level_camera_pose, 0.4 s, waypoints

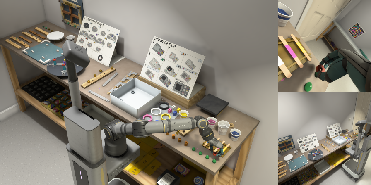R 410 1344 1201, 0 100 0, 86 0 -52, 18, tips 12 23 104, 21 53 106, 5 53 105. Base. Camera 2248, 0 61 79, 100 1 0
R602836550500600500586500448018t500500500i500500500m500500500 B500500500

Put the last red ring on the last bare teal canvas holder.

R597828545500600500586500448003t501512497i498491497m499495498
